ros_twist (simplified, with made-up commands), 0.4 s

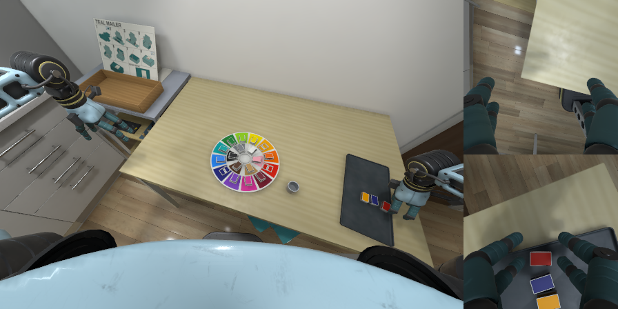R 279 -581 53, -25 -34 -91, -80 60 0, 43, tips 19 -30 131, 19 30 131, -19 30 131, -19 -30 131. L 439 443 196, 0 0 -100, 0 -100 0, 112, tips 19 66 131, 19 -66 131, -19 -66 131, -19 66 131. Base. Camera 121 3 611, 52 3 -85, 5 -100 0

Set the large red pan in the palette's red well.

right_twist: {linear: {x: 0.002, y: 0.000, z: -0.020}, angular: {x: 0.00, y: 0.00, z: 0.00}}
right_gripper: {position: 0.043}
right_thumb: {thumb_x: 0.000, thumb_y: 0.000, thumb_z: 0.000}
right_index: {index_x: 0.000, index_y: 0.000, index_z: 0.000}
right_middle: {middle_x: 0.000, middle_y: 0.000, middle_z: 0.000}
right_ring: {ring_x: 0.000, ring_y: 0.000, ring_z: 0.000}
left_twist: {linear: {x: 0.000, y: 0.000, z: 0.000}, angular: {x: 0.00, y: 0.00, z: 0.00}}
left_gripper: {position: 0.112}
left_thumb: {thumb_x: 0.000, thumb_y: 0.000, thumb_z: 0.000}
left_index: {index_x: 0.000, index_y: 0.000, index_z: 0.000}
left_middle: {middle_x: 0.000, middle_y: 0.000, middle_z: 0.000}
left_ring: {ring_x: 0.000, ring_y: 0.000, ring_z: 0.000}
cmd_vel: {linear: {x: 0.000, y: 0.000}, angular: {z: 0.000}}
